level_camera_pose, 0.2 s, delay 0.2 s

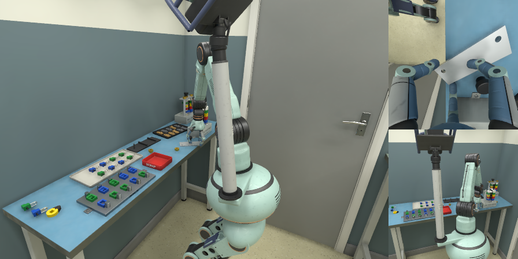R 34 580 1284, 0 100 0, -58 0 81, 63, tips 0 -39 146, 33 20 147, -35 20 147. Base. Camera 597, 1 36 93, 100 -3 0
R508645571500600500442500581063t500500500i500500500m500500500 B500500500

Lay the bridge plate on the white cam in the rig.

R509645568500600500450500587061i501498499m502499499
